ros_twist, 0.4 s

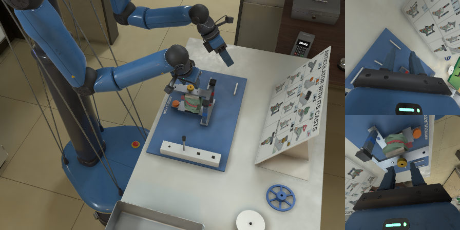R 450 47 169, 7 41 -91, -100 9 -3, 41. L 540 219 163, 57 0 -82, 51 -79 35, 38. Base. Camera 769 -832 1157, -26 56 -78, 92 39 -2

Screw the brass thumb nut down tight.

right_twist: {linear: {x: -0.001, y: 0.000, z: 0.006}, angular: {x: -0.39, y: -0.45, z: 1.36}}
right_gripper: {position: 0.041}
left_twist: {linear: {x: 0.000, y: 0.000, z: 0.000}, angular: {x: 0.00, y: 0.00, z: 0.00}}
left_gripper: {position: 0.038}
cmd_vel: {linear: {x: 0.000, y: 0.000}, angular: {z: 0.000}}
